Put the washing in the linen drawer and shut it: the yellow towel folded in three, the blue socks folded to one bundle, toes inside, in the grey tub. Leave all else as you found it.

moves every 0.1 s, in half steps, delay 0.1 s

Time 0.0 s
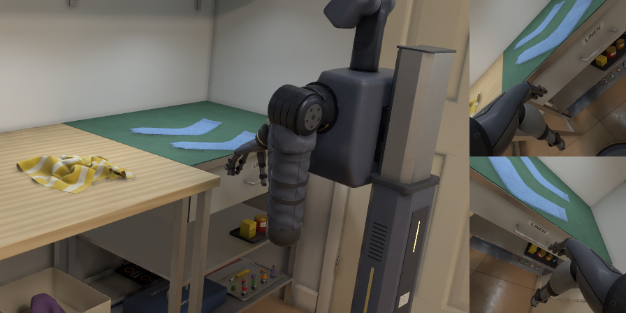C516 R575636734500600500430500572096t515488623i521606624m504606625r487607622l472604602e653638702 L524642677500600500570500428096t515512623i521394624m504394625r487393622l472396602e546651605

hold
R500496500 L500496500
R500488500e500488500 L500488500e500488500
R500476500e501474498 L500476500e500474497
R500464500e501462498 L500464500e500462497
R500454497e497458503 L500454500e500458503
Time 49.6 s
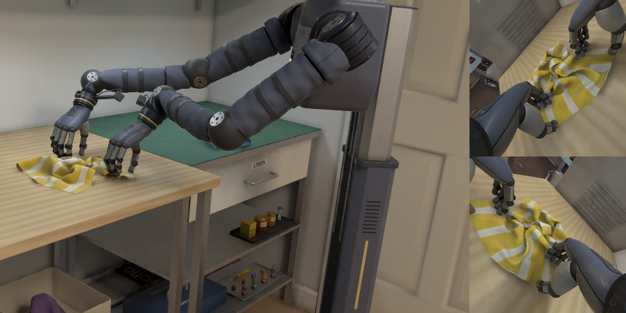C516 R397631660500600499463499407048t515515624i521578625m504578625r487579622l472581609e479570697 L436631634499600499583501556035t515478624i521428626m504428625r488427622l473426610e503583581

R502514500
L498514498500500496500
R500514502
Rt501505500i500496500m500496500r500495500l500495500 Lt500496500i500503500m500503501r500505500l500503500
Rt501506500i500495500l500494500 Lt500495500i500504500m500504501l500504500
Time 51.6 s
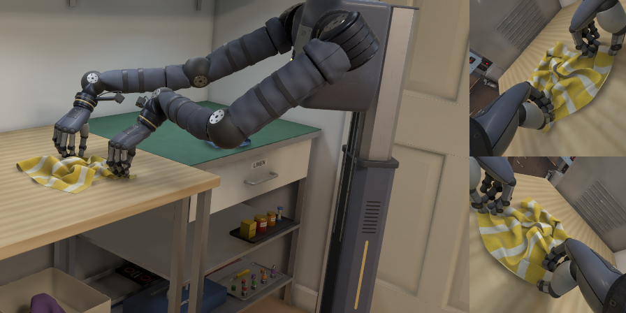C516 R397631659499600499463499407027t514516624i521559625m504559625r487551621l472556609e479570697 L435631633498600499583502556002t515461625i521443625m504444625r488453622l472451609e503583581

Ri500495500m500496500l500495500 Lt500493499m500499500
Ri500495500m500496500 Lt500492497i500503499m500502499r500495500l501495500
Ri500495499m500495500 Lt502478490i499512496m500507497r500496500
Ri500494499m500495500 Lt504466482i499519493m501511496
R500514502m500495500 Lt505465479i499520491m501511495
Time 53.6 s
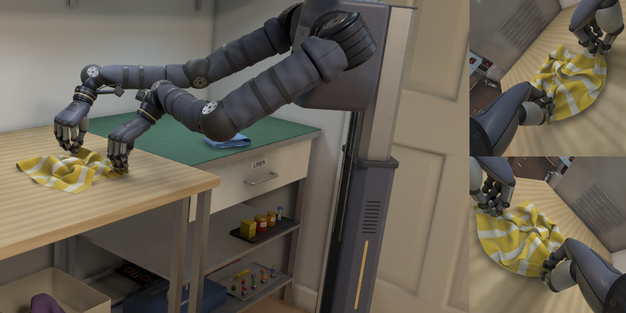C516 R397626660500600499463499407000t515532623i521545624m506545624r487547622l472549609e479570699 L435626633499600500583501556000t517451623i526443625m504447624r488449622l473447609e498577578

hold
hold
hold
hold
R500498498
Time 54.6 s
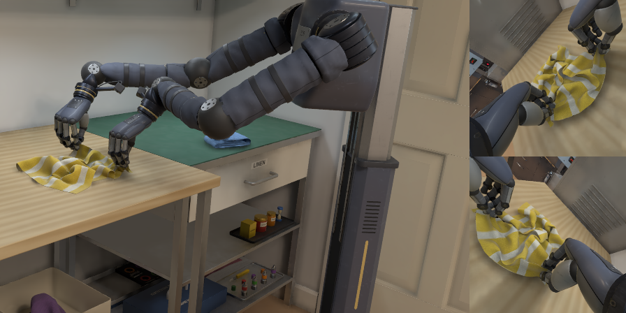C516 R397624659500600499463499407000t515533623i521545624m506545624r487547622l472549609e480571700 L436624634499600500583501556000t517451623i526443625m504446624r488449622l473447609e498576577

hold
R497470512493512508500 L486470495495508508500
R496440524485524513500 L473440490493514517500
R500428532483530515500 L469426488490516521500
R500428528481532515500 L471428488490518521500
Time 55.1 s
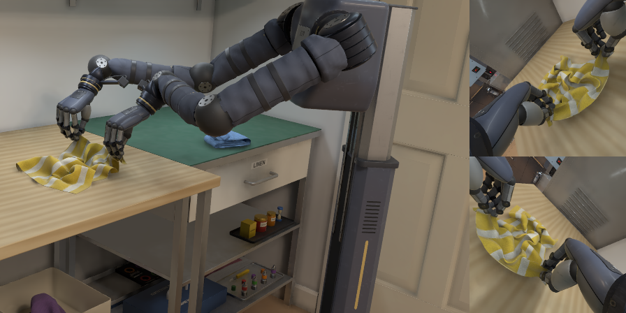C516 R396616662493600493453490412000t515533623i521545624m506545624r487547622l472549609e483575706 L431616632491600496586510550000t517451623i526443625m504446624r488449622l473447609e496574575

R498428526481530515500 L469428488492518521500e482464469
R498430526483530515500 L467432485493518519500
R498430526483530515500 L467432485491518519500
R498432528483530515500 L469430488490516521500
R498430528483530515500 L467428489492518521500
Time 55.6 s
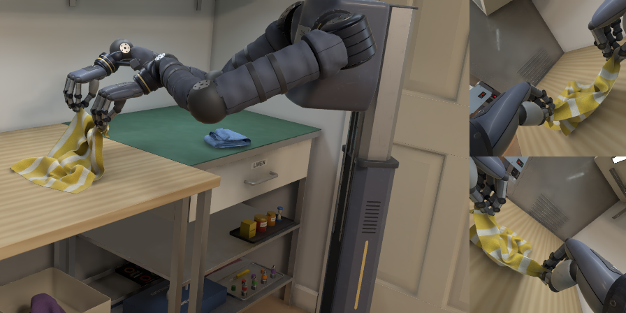C516 R395596669475595481433469433000t515533623i521546624m506545625r487547622l472549609e493582717 L422597628471595491589530534000t517451623i525443625m504446624r488449622l473447609e492565568

R498430526483530515500t504534484 L465428491492518521500e488462471
R496426524485530517500 L461428491494520522500e488460469
R496424520487528517500 L458426493494522522500e492462469
R495424514489528517500 L454422493496522522500e494464471
R495422514491528519500 L450420498498524522500e496464474
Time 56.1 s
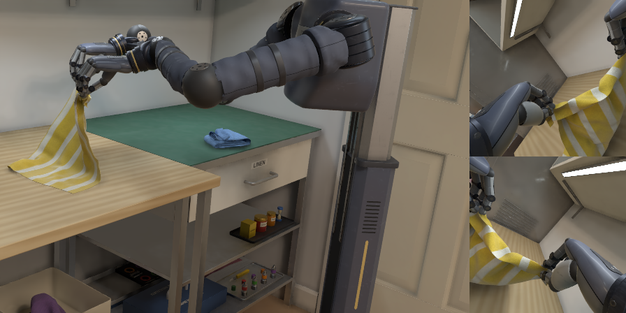C516 R394576676455587478424450459000t515534623i521546624m506546625r487547622l472549609e498585720 L410576626451587493586549515000t517451623i525443625m504446624r488449622l473447609e489556560

R495420512492528521500e496510470 L446420500500526522500e496466476
R493418510494528522500e489506463 L444416502500528524500e498466478
R493416510494528522500e485502461 L442416502500528524500e498466480
R493416510494528522500e483498459 L442418502502528522500e497466486
R495424510494526520500e483498457 L446424502502528520500e497468490
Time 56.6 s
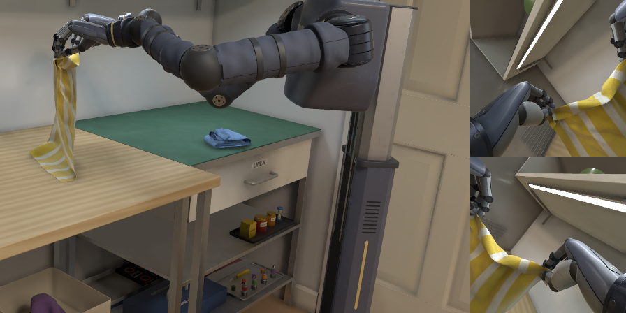C516 R391553679434574487428433482000t515534623i521546624m506546625r487547622l472549609e497587712 L395554628434575507575566495000t517451623i525443625m504446624r488449622l473447609e487546554

R499436510495524516500 L454434500501526518500
R512468505497520510500 L476468498501520512500
R526508500498514502500 L502508498500512504500
R540548497498506494500 L528548496498506494500
R552570496501502488500 L549572494497502488500
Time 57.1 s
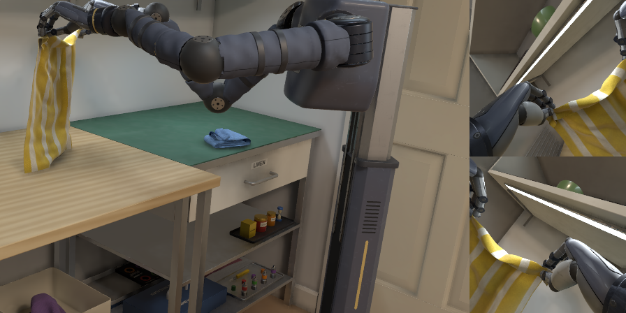C516 R394545681427568497432427497000t515534623i521546624m506546625r487547622l472549609e495589703 L388545628429568519566573482000t516451623i525443625m504446624r488449622l473447609e487541551

R561580493501500484500 L561580495495502484500e518526469
R565578491502500480500 L565578495495500482500e521520467
R569576491502500478500 L569576493495500482500e520520469
R569574491502500478500 L571576493496500480500e520520471
R569574491502500478500 L571576493494500479500
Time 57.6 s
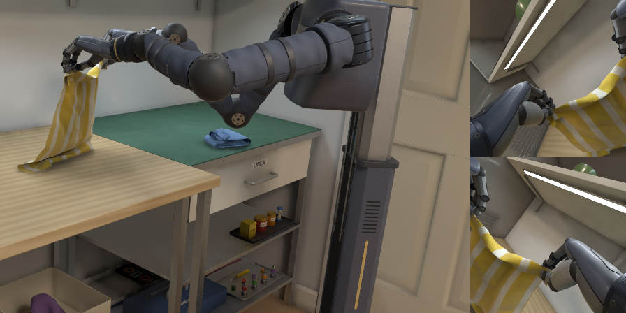C516 R412567679439579498421439497000t515534623i521546624m506546625r487547622l472549609e511599703 L406567626441579517576561479000t516451623i525443625m504446624r488449622l473447609e493548543

R569574493502500478500e561522517 L569574493494500479500
R569574493502500478500e562518523 L569574493494500479500
R569574493502500478500 L569572493496500480500
R569572491500500480500e563514519 L569572493496500478500
R569572491500500480500e561510521 L569570493494500479500
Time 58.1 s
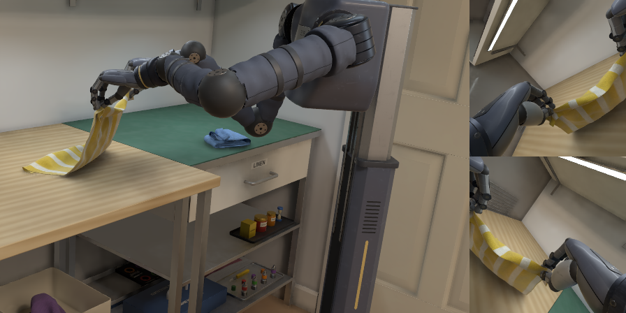C516 R431587677455590498411455497000t515534623i521546624m506546625r487547622l472549609e528606706 L425588624457589512586545476000t516451623i525443625m504446624r488449622l473447609e498554537

R565568493502500478500e559508513 L567568493494500479500
R565566493502500478500 L565568493496500480500
R563566493502500480500 L563566493495500482500
R563564493502500480500 L563564495493502481500e512516495
R561564493502500480500 L561562495493500481500e510514495
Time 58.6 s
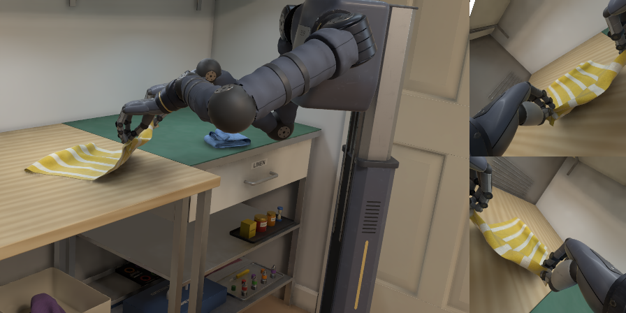C516 R450606675473596499404473497000t515534623i521547624m506546625r487547622l472549609e545608709 L444606621474596508593527474000t516451623i525443625m504446625r488449622l473447609e504561534

R561564493502500480500 L561562495495500482500e514518497
R561564493500500480500 L563564495496500480500
R561560493499500482500 L561562493495500482500
R559556492501500482500 L559558492495500484500
R555548494501500484500 L555548494495500486500
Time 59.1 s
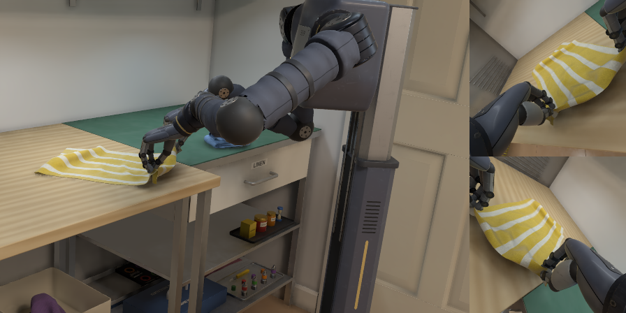C516 R467623672490600499401490496000t515534623i521547624m506546625r487547622l472549609e561607709 L461624619490599503596510473000t516451623i525443625m504446625r488449622l473447609e508566533

R548536496501500488500 L546534496497500488500
R540524495501500492500 L538522497497500492500e506506496
R522512498 L524512498498500496500
hold
hold
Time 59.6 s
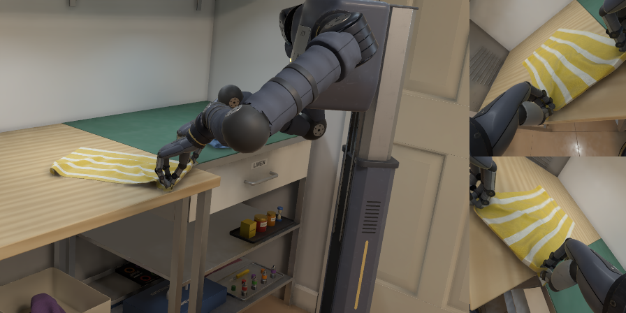C516 R477630671498600500400498497000t515534623i521547624m506546625r487547622l472549609e571605709 L471630618498600500596502473000t516451623i525443625m504445625r488449622l473447609e511570532

hold
R500498500
hold
hold
L498500502
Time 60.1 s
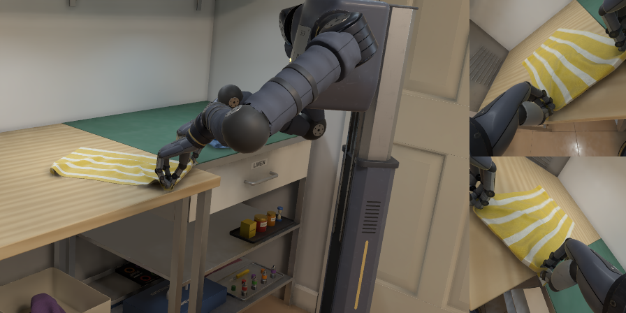C516 R477630671498600500400498497000t515534623i521547624m506546625r487547622l472549609e571605709 L471630618498600501596502473000t516451623i525443625m504445625r488449622l473447609e511570532

hold
hold
hold
Rt504529487i497485492m499494496r500502500l499502501 Lt503475485i495514493m500507496r500497500l499498501
Rt501511496i499503500m498509500r500511501l498509502 Lt500497497i496502498m500495500r500492500l498488502
Rt500489501i500525502m499523502r498529502l499526501 Lt499524502i498486501m500484501r500481500l499478501
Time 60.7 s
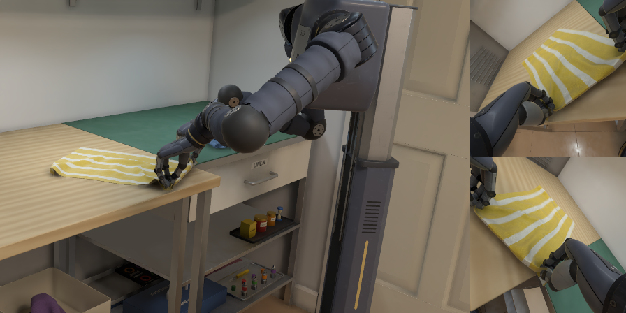C516 R477630671498600500400498496000t516535623i522548625m504546625r487548622l472550610e571605709 L471630618498600501596502473000t516450622i524443625m504445624r488448622l472446609e511570532

Rt499479502i500526501m500533502r499527500l501528499 Lt500535503i499480501m501479501r500479500l501476499
Rt500476503i499522500m501523500r501518499l502520498 Lt500534502i498480500m500481500
Rt500487501i499513499r502507498 Lt500517500i498490500m500490500r500489500l501492499
Rt500496500i499506499m500502499r501503499l501503499
Lt500499500
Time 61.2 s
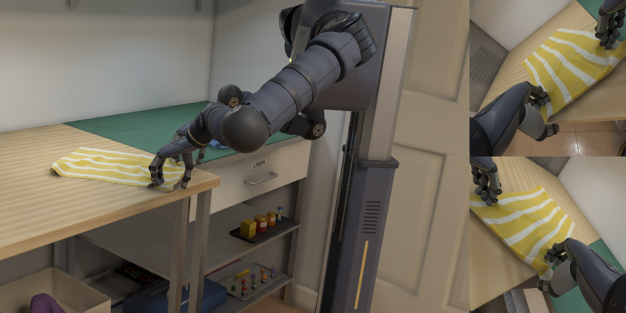C516 R477630671498600500400498496047t515515625i521577626m504578625r487578622l472580609e571605709 L471630618498600501596502473049t515485624i521421625m504422625r488423622l472419609e511570532

Rl500501500 Lt500499500
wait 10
L500498500
R500482500 L500482500
R500454500e477504506 L500452500
R494438500500498502500e461506513 L499438490500498500500
R482442497500496506500e457508509 L494440473500496502500
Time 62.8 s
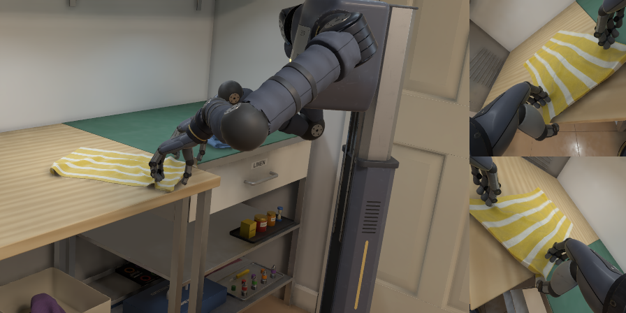C516 R477626671498600500400498497049t515515624i521579625m504578625r487579622l472581609e569605709 L471626618498600501596502473048t515485624i521421626m504421625r488421622l472419609e510568532

R464454495499494512500 L490450451500492504500
R448466492497492518500 L485460429501488508500
R438474491496490522500 L482466414501486508500e545462439
R436478491496490524500 L481468410501484508500e549460442
R434478493496490524500 L481470410501484508500e552462446
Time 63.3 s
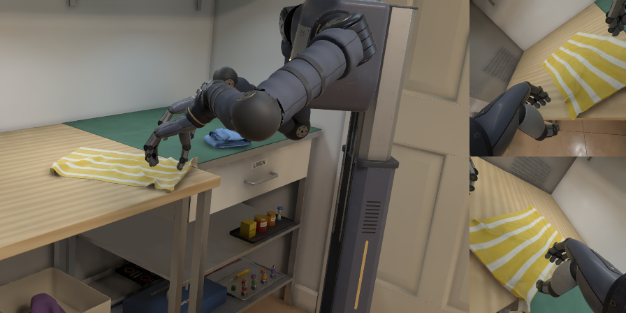C516 R466614670485599498402485490049t515515624i521579625m504578625r487579622l472581609e558607711 L467613604493600501598507482048t515485624i521421626m504421625r488421622l472419609e516559520

R434478493496490524500 L481470412501486510500e556464450
R434478493496490526500 L481468412501484510500
R436478491496490526500 L481470410501484508500
R450482492498492520500 L487478431500488506500
R476492496 L493488465500494504500
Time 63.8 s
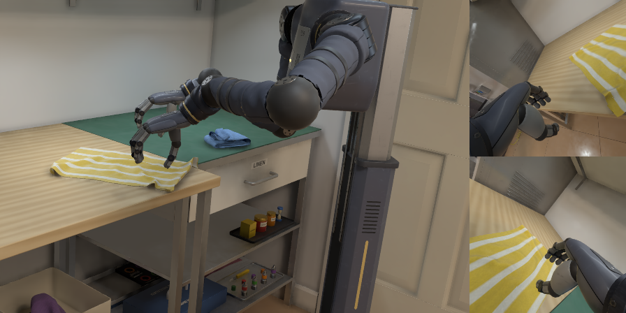C516 R447608667464593492409463482049t515515624i521579625m504578625r487579622l472581609e548607714 L462604579485599501599516496048t515485624i521421626m504421625r488421622l472419609e531549506

hold
hold
hold
hold
hold
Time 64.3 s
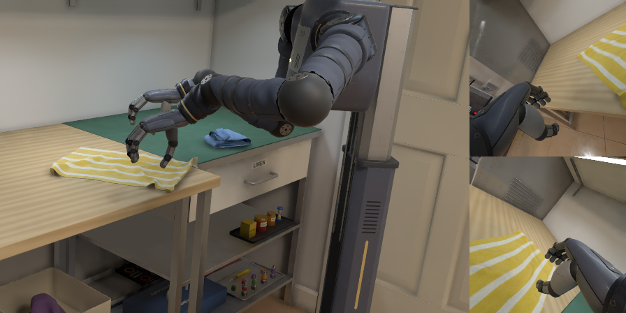C516 R444607667460591492411459480049t515515624i521579625m504578625r487579622l472581609e547606715 L461603575483599500598517499048t515485624i521421626m504421625r488421622l472419609e534548505

R500500502
hold
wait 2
L500500502 B499500498
B494500490
B487500478
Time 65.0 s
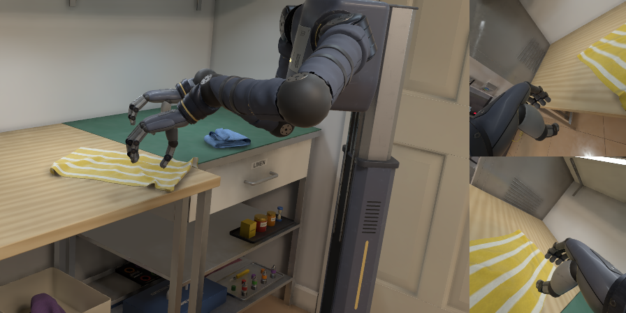C516 R444607668460591492411459481049t515515624i521579625m504578625r487579622l472581609e547606715 L460603576483599500599517498048t515485624i521421626m504421625r488421622l472419609e534548505

R504498504 B480501466
B475501455
R504498504 L502498504 B469501447
B464502439
B461503431
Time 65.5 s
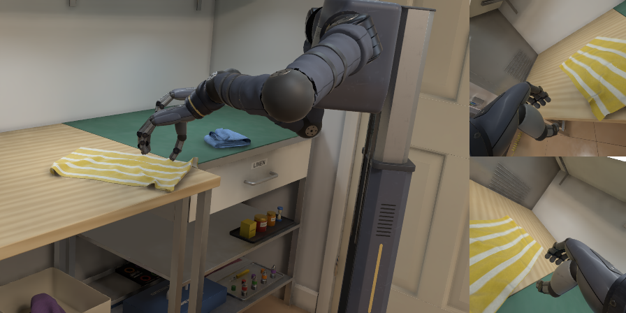C516 R464607689460591498409460495049t515515624i521579625m504578625r487579622l472581609e569606719 L465603595483599503597517483048t515485624i521421626m504421625r488421622l472419609e528548512

R504498502 B458503426
B456503425
B455503423
R499500498500502500500 B455503423
R499500498 L500500500500502500500 B456503425
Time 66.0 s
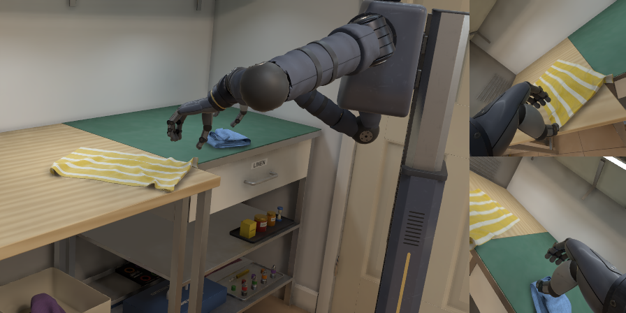C516 R507607718460591510411459521049t515515624i521579625m504578625r487579622l472581609e615606717 L481603628485599508588517456048t515485624i521421626m504421625r488421622l472419609e518548530

B458503428
L499500498 B461503434
B466502442
B471502451
B476501460
